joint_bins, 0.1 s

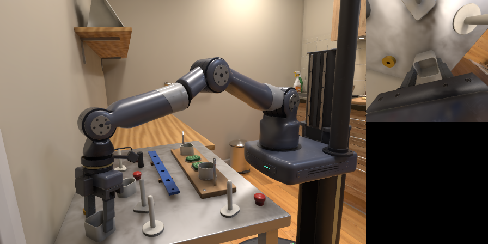R joints -18 76 23 2 74 -23, 721 231 30, 9 7 -99, -66 75 -1, 52. Torso joints 529. Base. Camera 644 725 342, -26 -95 -20, -96 27 -6

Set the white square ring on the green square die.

128 125 127 128 133 128 97 128 128 128 128
